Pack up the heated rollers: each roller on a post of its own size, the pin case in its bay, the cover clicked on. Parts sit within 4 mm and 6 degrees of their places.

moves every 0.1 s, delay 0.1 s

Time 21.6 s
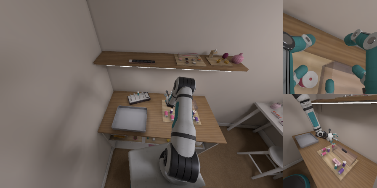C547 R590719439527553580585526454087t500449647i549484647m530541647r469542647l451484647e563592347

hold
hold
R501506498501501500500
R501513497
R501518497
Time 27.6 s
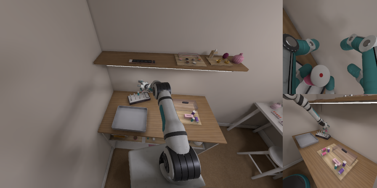C547 R505707477465555576594524526068t500458646i540487646m524534646r475534646l460487646e535606352

R501499498r499496500
R501500498
R501504498499500500500r500496500
R501508498l502504500
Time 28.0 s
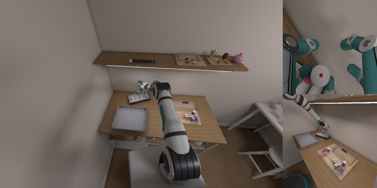C547 R505707477465555576594524526068t500458646i540487646m524534646r474534647l460487646e535606352

R501508498499500501500
R501505498
R501505498
R501506499
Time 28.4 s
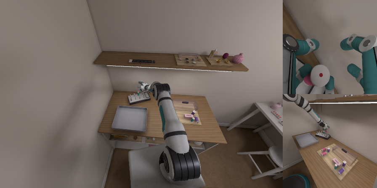C547 R505711476465556575593525525068t500458646i540487646m524534646r475534647l460487647e535609352

R500510499r501496499
R500513499
R501518498
R501518499
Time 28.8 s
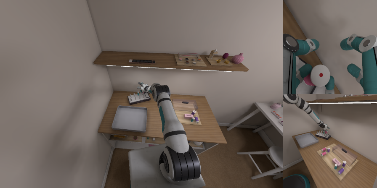C547 R505716476465556575593525525068t500458646i540487646m524534646r475534647l460487647e535613353

R501515499l503503499
R501509499
R501504498
Rl503503500
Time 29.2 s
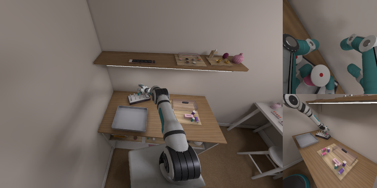C547 R505723476465556575593525525068t500458646i540487646m524534646r475534647l460487646e535620353

hold
hold
hold
hold
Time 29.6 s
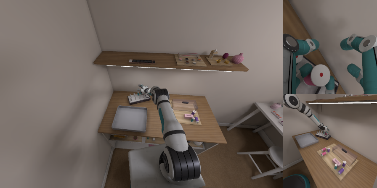C547 R505723476465556575593525525068t500458646i540487646m524534646r476534647l461487647e535620353

hold
Rl502504499
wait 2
R501498499t500496500i504499500m502503500r497499499l497502499
R501497499t500493500i507498500m504506500r495503499l493501499
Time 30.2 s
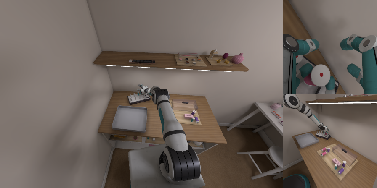C547 R505723476465556575593525525068t500458646i540487646m524534646r476534647l461487647e535620353

R501496499t500491500i509497500m506508500r492506499l489499499
R500497500r493506500l490499499
R500497500r497505500l494498500
R500497500r500503500l499498500
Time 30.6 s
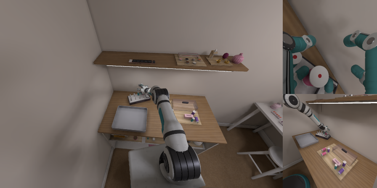C547 R505722477465555575593525525082t500450646i547485646m529540646r470538646l453487646e535620353

R500497499r502502500
R500497499
R500496499
R501495499
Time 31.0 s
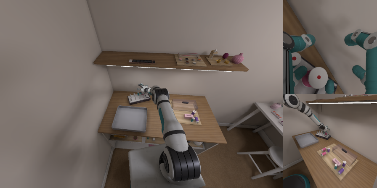C547 R505721477465556575593525525088t500449646i549484646m530542646r469542646l449485646e535619353

R501493498
R501490499
R501487499
R501485498t500498500i502499500m501502500r499501500l499499500
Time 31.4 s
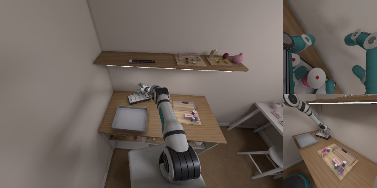C547 R505719477465555575593525525088t500448646i549484646m530542646r469542646l450485646e535617353

R505480496t500497500
R511476493500501500500
R523475488500506500500
R533477483500511500500
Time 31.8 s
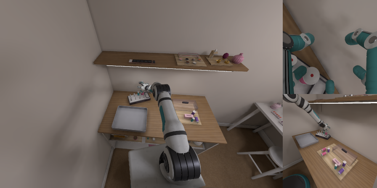C547 R507711476465555576594525525091t500446646i551483646m531543646r469543646l449484646e536608352

R539482480500515500500
R541487480500516500500
R542490479500517500500
R544492477500518500500
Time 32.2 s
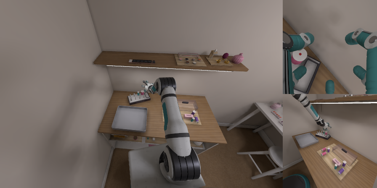C547 R523703469481555581597525506092t500446646i551483646m531544646r469543646l449484646e539593349

R546494476500518500500
R546495476500518500500
R545496475500519499500
R545498474500519499500
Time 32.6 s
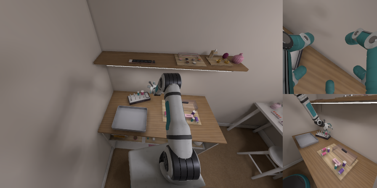C547 R543700459502555584595526481092t500446646i551483646m531544646r469543646l449484646e543584346

R545499474500518500500
R545499474500518500500
R545500474500519499500
R544501474500519499500
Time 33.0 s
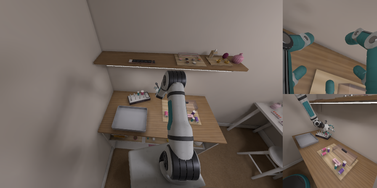C547 R560700449521555581588526459092t500446646i551483646m531544646r469543646l449484646e546579344

R543502474500518500500
R544503473500518500500
R544503472501518499500
R543504471500518499500
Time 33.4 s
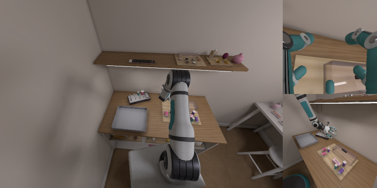C547 R579701438542555572574526437092t500446646i551483646m531544646r469543646l449484646e550577343

R542505472500518500500
R542505472500518500500
R541506471500518500500
R541507470500518499500
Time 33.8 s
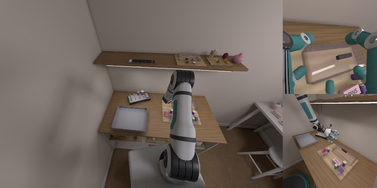C547 R598703426559555559555526420092t500446646i551483646m531544646r469543646l449484646e555578342

R541508470500518499500
R540509470500517500500
R540511470500517500500
R539512471500517499500
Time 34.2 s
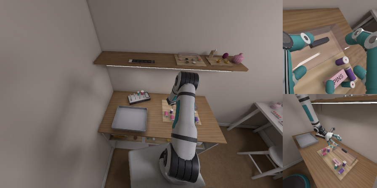C547 R619707411574555539529526408092t500446646i551483646m531544646r469543646l449484646e562581343

R538515471500516499500
R536517472501516499500
R531521475500512500500
R524522480500508500500
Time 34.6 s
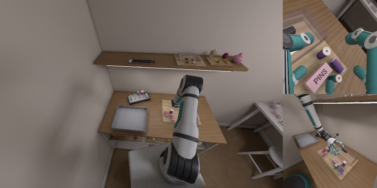C547 R635714398582554520506526404092t500446646i551483646m531544646r469543646l449484646e570588343

R515519487
R507515493
R501508497
R499503498500500500500
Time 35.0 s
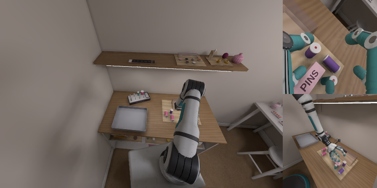C547 R643722392583554514499526403092t500446646i551483646m531544646r469543646l449484646e575595344

hold
hold
R500498500
hold
R499501499
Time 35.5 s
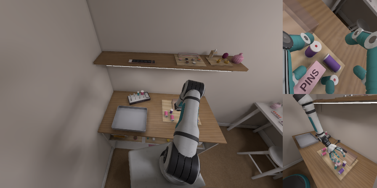C547 R643723392583554514499526403092t500446646i551483646m531544646r469543646l449484646e575596344

R499507498500501500500
R498513498
R498517498500501500500
R499518499
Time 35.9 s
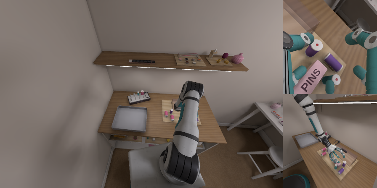C547 R643727392583554513498526403092t500446646i551483646m531544646r469543646l449484646e575599345

R500517499
R500514499t500503500i498501500m499498500r501498500l502500500
R499510498t500506500i494502500m497495500r503495500l506501500
R499506499t500509500i491503500m495492500r505493500l509503500
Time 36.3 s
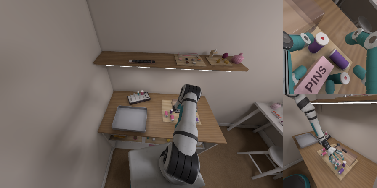C547 R642734392583554513498526403091t500446646i551483646m531544646r469543646l449484646e576606346

R499503499t500501500i499501500m499499500r501499500l501500500
R498502499t500504499i494502499m496495499r504495499l506502499
R498501499t500502500i498501500m499499500r501499500l501500500
R498501499t500504501i496501501m497496501r502497501l504501501
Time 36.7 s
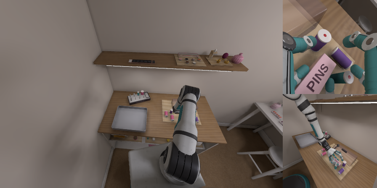C547 R642737392583554513498526403080t500452646i545485646m528539646r472538646l455485646e575608347

R498501498t500503501i497501501m498497501r502497501l503501501
R499501498t500501500i498501500m499498500r501499500l501501500
R499501499t500503499i494502498m497495498r503495499l505503499
Rt500501500i500500499m500499500r500498500l501502500
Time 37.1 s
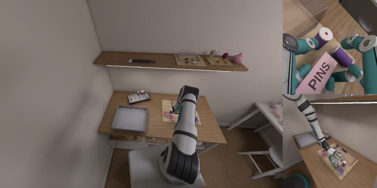C547 R641737391583554513498526403071t500456647i541487647m525535647r475536647l458485647e575609347

Rt500501500i501500500l501502500
Ri502499501
Rm500501500r499498500
Rl501503500
Rr499497500
hold
R500498499r498497500
R500496499l500504500
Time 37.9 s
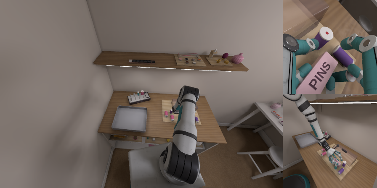C547 R641738392583554513498526403069t500457646i540487647m525534647r476535647l460486647e575609347

R500493499r498496500
R500490499r499496500l501504500
R500486498
R500483499r500495499l503503500
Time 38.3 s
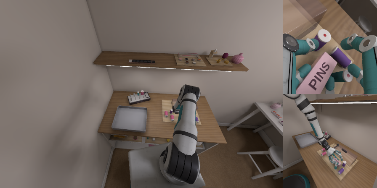C547 R641735391583554513498526403070t500457646i540487647m525534647r474536647l458487647e575607347

R499483499
R499484499
R500487499r500495499l504504499
R500491499r500494499
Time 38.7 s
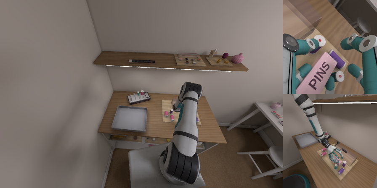C547 R641728391583554513498526403070t500457646i540487647m525534647r474535647l458486648e575601346

Rl504504498
Rr501494499
hold
Rr501494498
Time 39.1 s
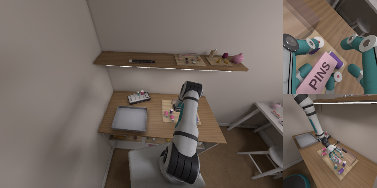C547 R641727391583554513498526403070t500457646i540487647m525534647r475535647l460486647e575599345

hold
Rr500494498l503505499
R499498499
Rr499494499
